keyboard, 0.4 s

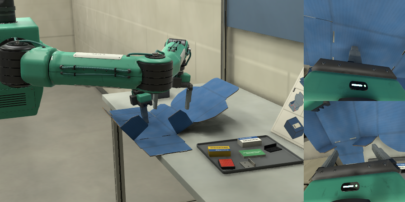R 55 484 1685, -11 99 -2, 96 11 24, 110. L -44 587 1841, 12 99 5, 34 0 -94, 0. Base. Camera 602, -1 27 96, 100 3 0

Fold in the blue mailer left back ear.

R> a4 f13 q4 j1
